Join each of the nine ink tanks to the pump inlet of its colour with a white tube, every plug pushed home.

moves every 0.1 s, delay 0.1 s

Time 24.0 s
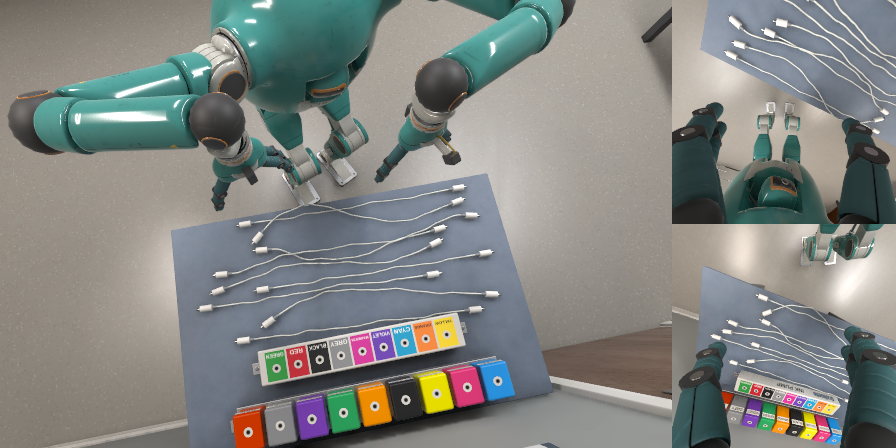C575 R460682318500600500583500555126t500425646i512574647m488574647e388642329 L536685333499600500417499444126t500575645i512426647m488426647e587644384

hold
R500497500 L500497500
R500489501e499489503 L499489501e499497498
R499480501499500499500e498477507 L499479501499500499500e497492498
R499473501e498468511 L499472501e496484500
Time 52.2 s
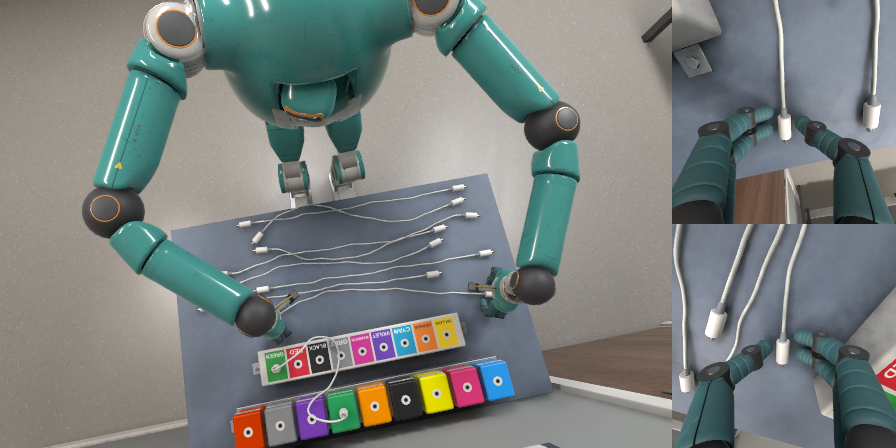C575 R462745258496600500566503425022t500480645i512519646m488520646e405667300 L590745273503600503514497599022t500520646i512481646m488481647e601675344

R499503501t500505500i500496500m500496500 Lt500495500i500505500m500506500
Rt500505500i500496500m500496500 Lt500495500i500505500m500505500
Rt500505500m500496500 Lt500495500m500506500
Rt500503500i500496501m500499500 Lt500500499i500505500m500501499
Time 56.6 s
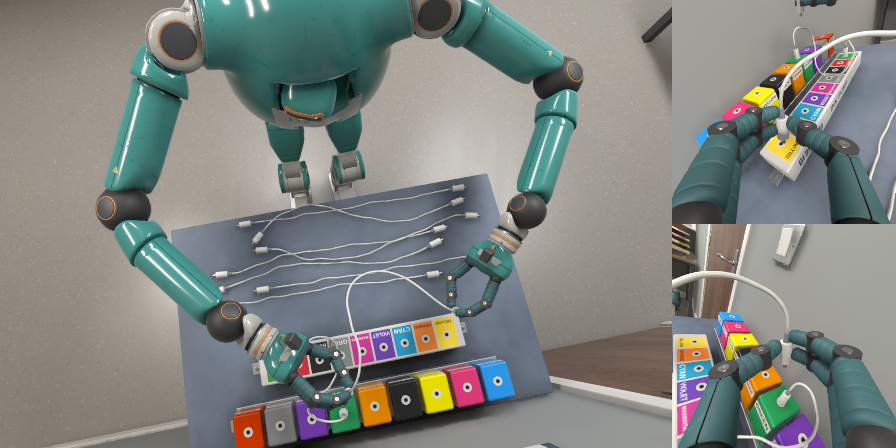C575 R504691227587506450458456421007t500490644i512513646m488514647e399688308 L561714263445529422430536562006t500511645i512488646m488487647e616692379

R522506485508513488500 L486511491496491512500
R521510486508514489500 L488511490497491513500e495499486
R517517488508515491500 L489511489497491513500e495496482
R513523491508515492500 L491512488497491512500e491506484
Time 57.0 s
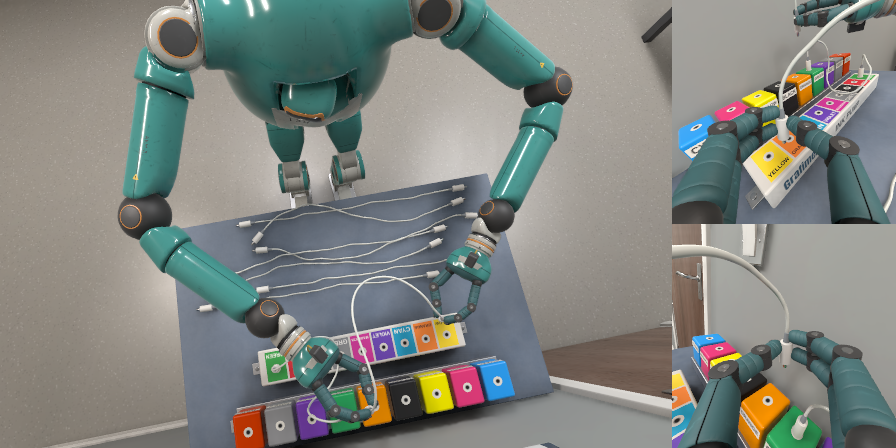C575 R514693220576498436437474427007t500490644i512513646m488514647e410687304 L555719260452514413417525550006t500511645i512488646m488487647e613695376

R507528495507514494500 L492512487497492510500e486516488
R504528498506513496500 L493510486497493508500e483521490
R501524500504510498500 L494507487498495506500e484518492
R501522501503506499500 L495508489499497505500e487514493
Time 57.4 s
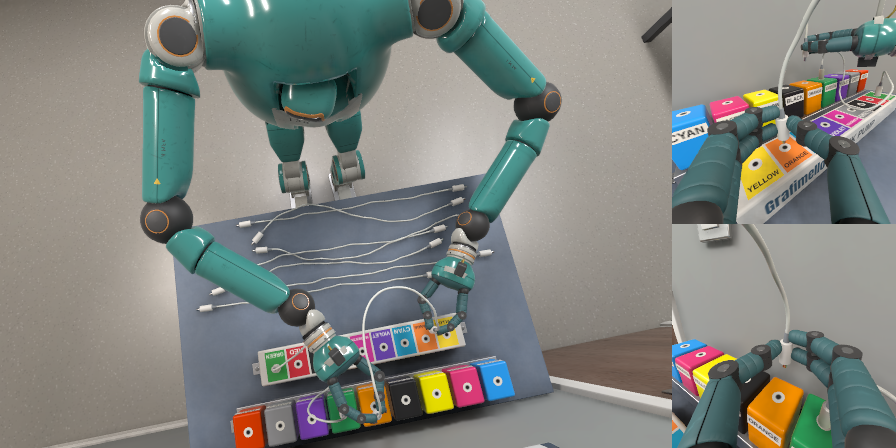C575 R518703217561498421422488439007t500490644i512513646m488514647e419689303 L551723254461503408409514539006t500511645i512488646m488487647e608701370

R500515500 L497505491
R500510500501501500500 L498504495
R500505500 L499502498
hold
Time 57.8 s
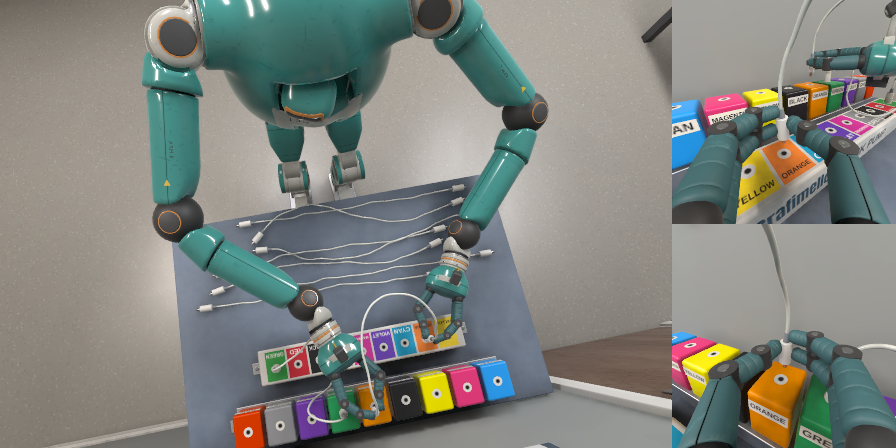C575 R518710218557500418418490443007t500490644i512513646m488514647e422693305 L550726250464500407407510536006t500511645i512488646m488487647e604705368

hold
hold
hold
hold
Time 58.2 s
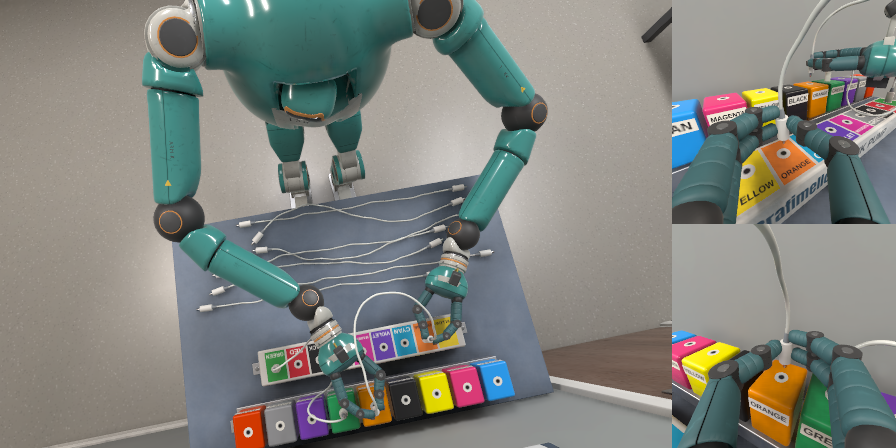C575 R518711218557500418418490444007t500490644i512513646m488514647e423693305 L550726250464500407407510536006t500511645i512488646m488487647e604705368

hold
R500501501 L500502500
R501503501 L500503500500499499500
R501505502 L500506500500499498500
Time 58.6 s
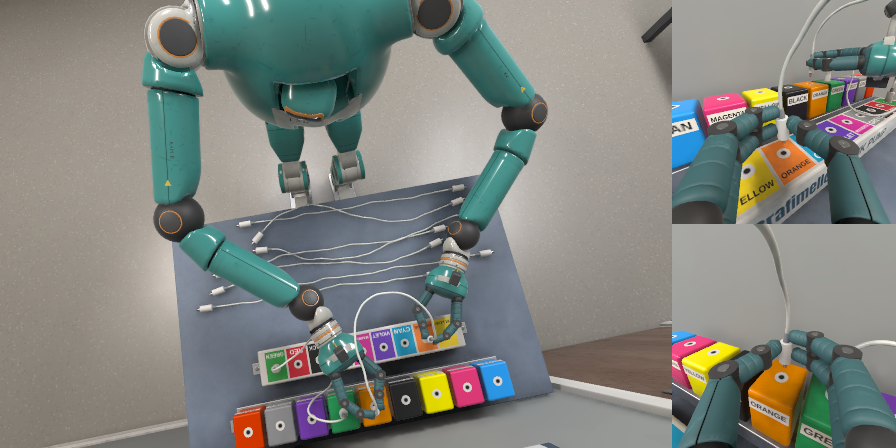C575 R518711218557500418418490444007t500490644i512513646m488514647e422693305 L550726250463500407407510536006t500511645i512488646m488487647e604705368

R501506502500499501500 L500507500500500498500
R501506501 L501507500
R500505500 L501505500500500499500
R500504500 L500504500
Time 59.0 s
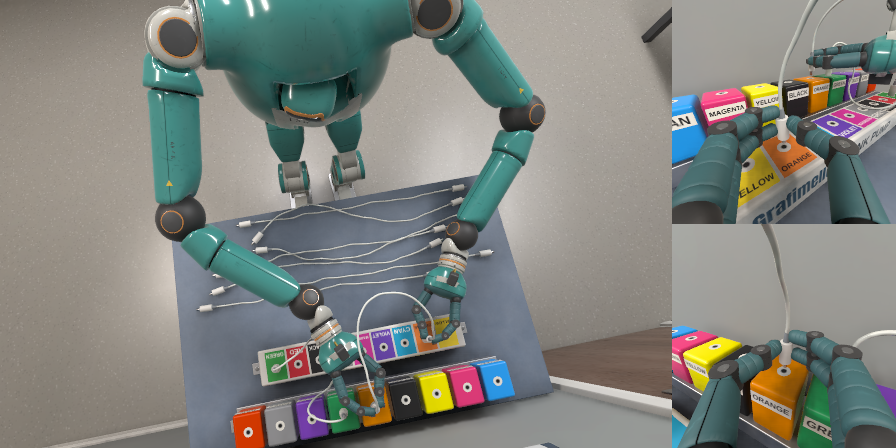C575 R518713218557501418419489443007t500490644i512513646m488514647e423694305 L550729250464501407407512536006t500511645i512488646m488487647e603706368

R500504500 L500504499
R500505500 L500505499
R500506500 L500506500
R500508500501500500500 L500509501
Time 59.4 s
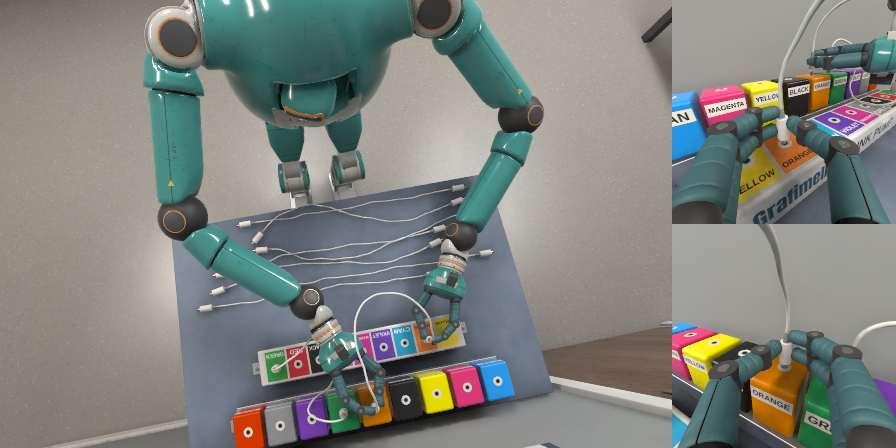C575 R518715218557501418419489443007t500490644i512513646m488514647e423696306 L550730250464501407407513536006t500511645i512488646m488487647e602706368

R500510500 L500512500502500499500
hold
R500507499501500501500 L500508500
hold
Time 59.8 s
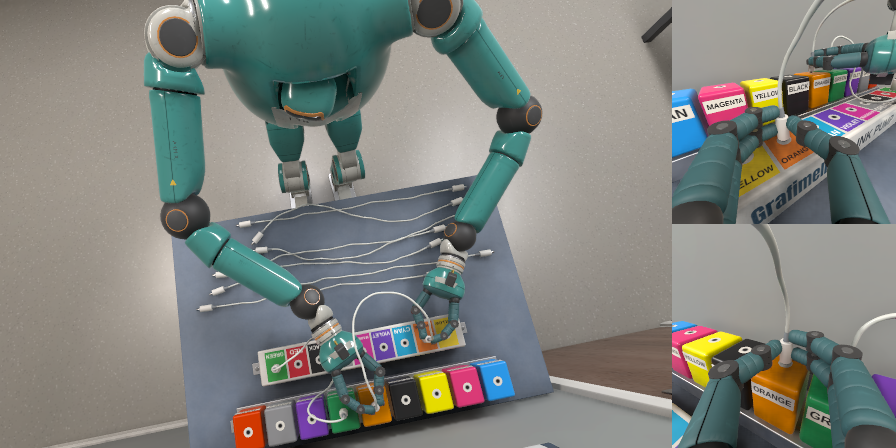C575 R518716219557501418419490443007t500490644i512513645m488514647e424697307 L550731250464501407407513536006t500511645i512487647m488487647e602707367

hold
hold
R499506499
R499507499t500520489i500485494m500482492 Lt500479489i500517493m500520492
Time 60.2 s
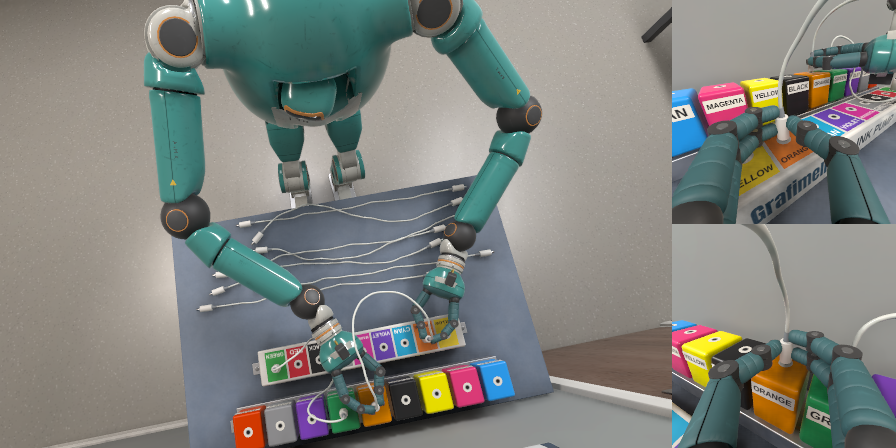C575 R518716219557501418419489443006t500490644i512513645m488514647e424697307 L550731250464501407407513536006t500510645i512487647m488487647e602707367

R499508499t500521489m500481492 L501509500t500478488i500518492m500521491
R499510499502500501500i500484494 L501511500
R499512499 L500510499502500500500
R499513499502500501500i500484493 L501511500
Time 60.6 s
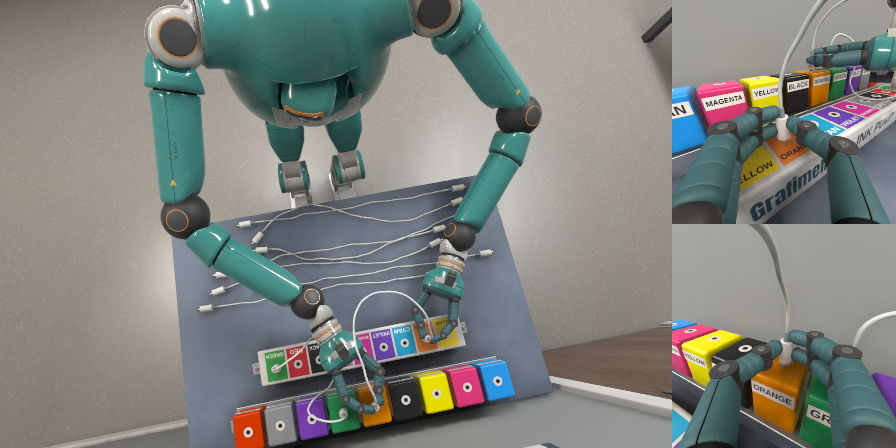C575 R518717219557501418419489443006t500491644i512513646m488514647e424697307 L550732250464501407408513536006t500510645i512488646m488487647e602707367

R499512499502500501500 L501514500503500499500
R499513500
L501514500
R500509499 L501511499502500500500
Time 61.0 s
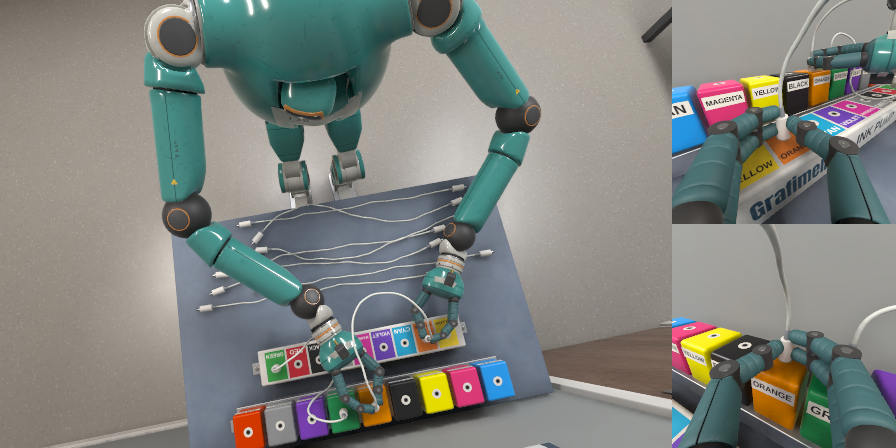C575 R518718219557502418419489443005t500491644i512513646m488514647e425697307 L550733250464502407407514535006t500510645i512488646m488487647e601707367

R500502498501500500500 L501505499501500500500
R500500498500500500500t500516491i500486494m500484493 L500502499501500500500
R500499498t500512494i500489496m500487495
R500500499500500500500t500509496i500492497m500490496
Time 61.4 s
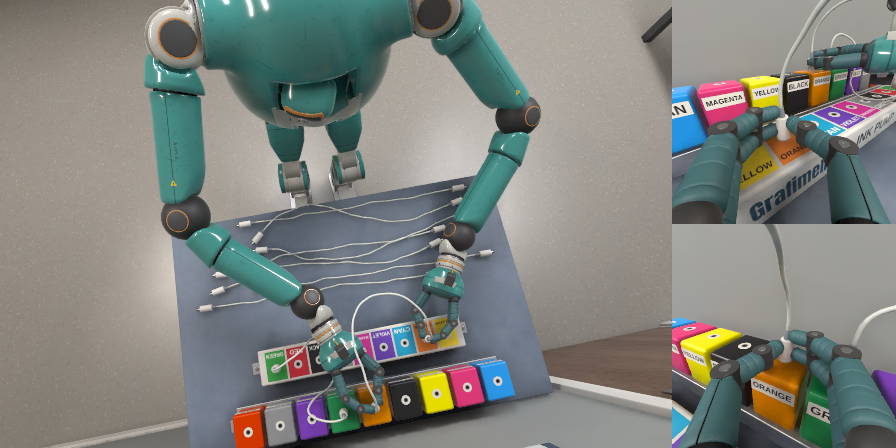C575 R518718219557502418419489443005t500491644i512513646m488514647e424697307 L550732250465501407407513535006t500510645i512488646m488487647e601708368

R500500499
Rt500511495i500491497m500489496
hold
Rt500513494i500490496m500487495
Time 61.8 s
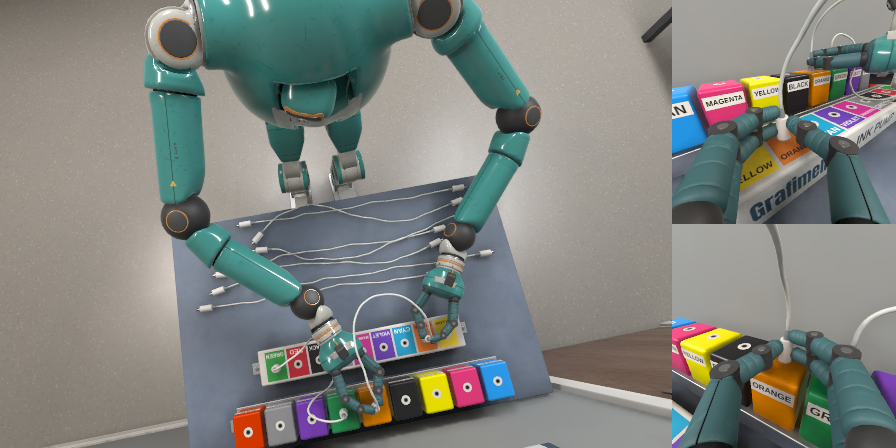C575 R518718219557502418419490443005t500491644i512513646m488514647e424697307 L550732250464502407407513535006t500510645i512488646m488487647e602708368

hold
hold
Rt500510495i500492497m500490496 L500501499i500517492m500520491
Rt500503499i500498499m500497499 Lt500485492i500511494m500514493
Rt500499500i500501500m500501500 L500500499t500499498i500501498m500502497
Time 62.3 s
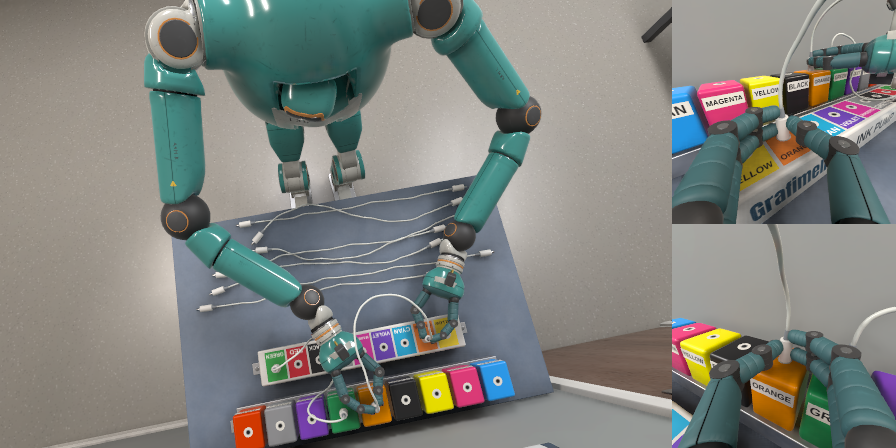C575 R518718219557502418419490443005t500491644i512512646m488514647e424697307 L550732250464502407407513535006t500510645i512488646m488487647e602708368

Rt500498500i500502500m500502500 Lt500509500i500493500m500494499e502496497
R498500503t500497500i500504500m500503500 L501500501t500511501i500492501m500493500
R495500507t500496500i500505500m500504500 L502500504t500511501i500492501m500493501
R492499512t500492500i500505500m500505500 L503500509t500505501i500496501m500497501
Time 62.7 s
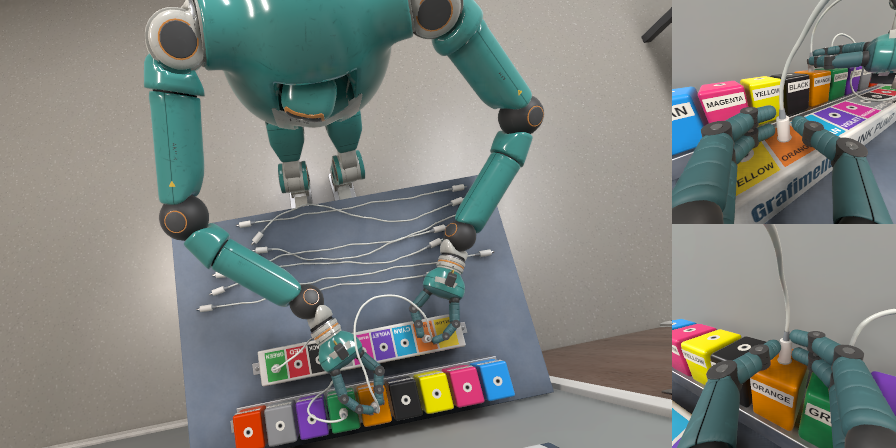C575 R518717219557501418419490443011t500487645i512515646m488517647e423697307 L550732250464502407407513536020t500519645i512482646m488482646e602706367

R489496517m500503500 L504499512t500501500i500499500
R486490521499498501500 L506496515501502499500t500499500
R484486522498495502500t500497501i500501501 L507494516503503498500
R482482521497492503500 L507491515505505497500t500499500
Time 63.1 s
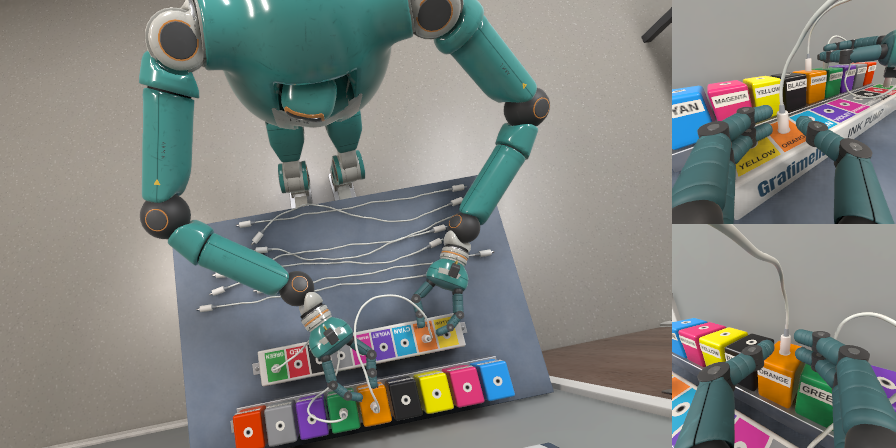C575 R512714227559501419420488441022t500480645i512519646m488520647e414696307 L552731256463504407408514537025t500522645i512480647m488480647e605705371

R480483519497490505500 L506490515507507495500
R477485517496487507500 L506487514508509493500
R474488515496485509500 L505486513510510492500
R471491514496485510500 L505486512511510491500
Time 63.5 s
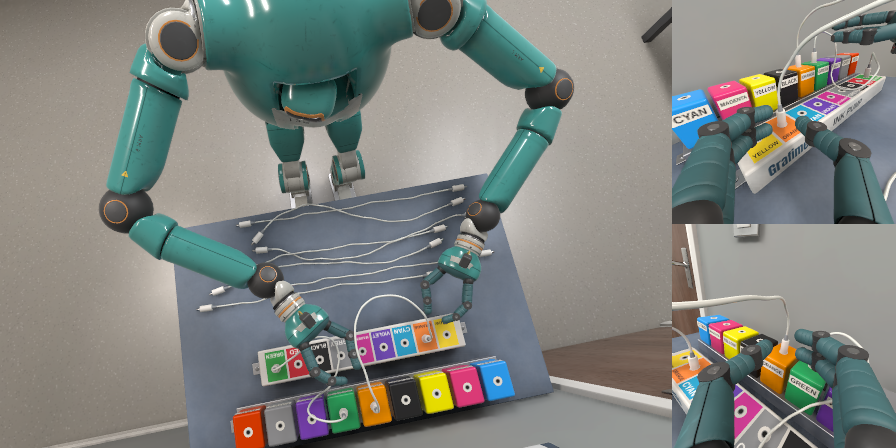C575 R503706235571503430432479430024t500479646i512520647m488520647e398689308 L555726262454516413414516548024t500521645i512480646m488480647e613695375

R470493513497485511500 L505485512511510491500
R470494512499485512500 L504485511511510491500
R469494512500486513500 L503484510511510491500
R469495512501487514500 L502482510510510490500
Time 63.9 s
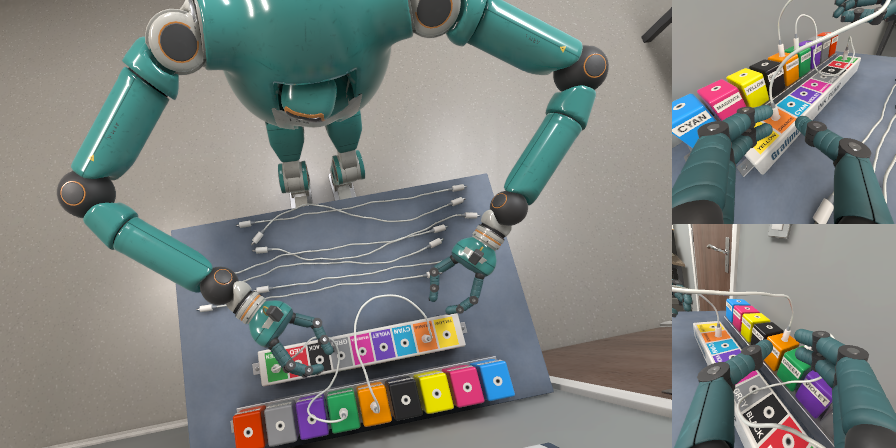C575 R490704241583514446453466419024t500479646i512520647m488520647e383681314 L556720267446536424424518563024t500521645i512480646m488480647e619676374

R470497511502488515500 L502482509510509490500
R470497511503489515500 L501482508511509490500
R470498511504490515500 L500482508511509489500
R470500511504491516500 L500482508510508489500
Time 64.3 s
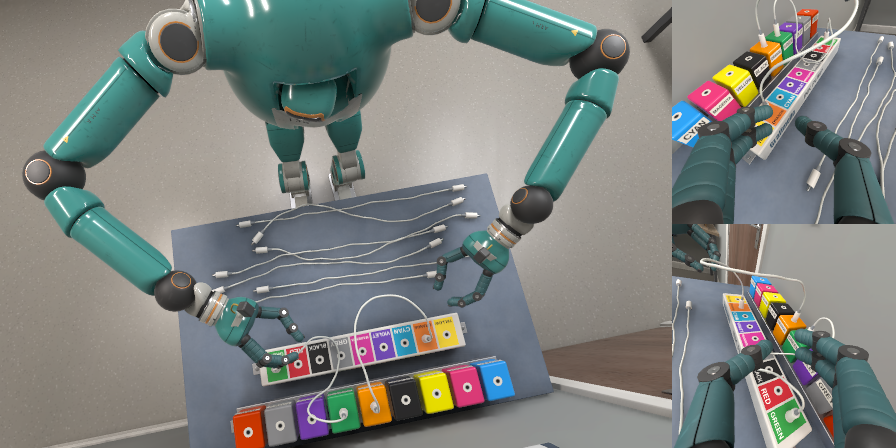C575 R477703246586534461475461411024t500479646i512520647m488520647e374672319 L557713271443555439436517575024t500521645i512480646m488480647e621664373

R469502511505492516500 L500483509510507488500
R470503511506492516500 L499487511510507488500
R470505510506493516500 L498492513510507488500
R471506510506493517500 L499502513510507487500
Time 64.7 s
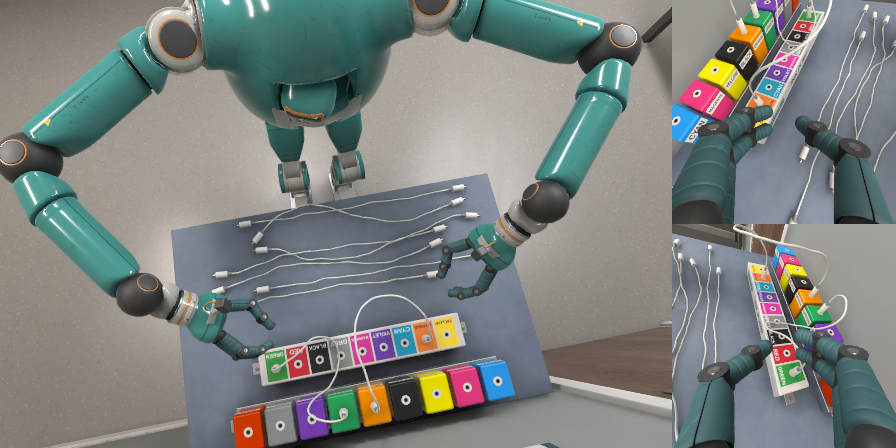C575 R464704251579556474495464407024t500479646i512520647m488520647e369661322 L557706276449573454448516584024t500521645i512480646m488480647e619656370

R472507511507494517500e499480502 L499510511509507486500
R472508511507495517500 L499515509509506486500
R472509510506495517500 L498517507509505487500
R473512511506495518500 L498518506508505486500
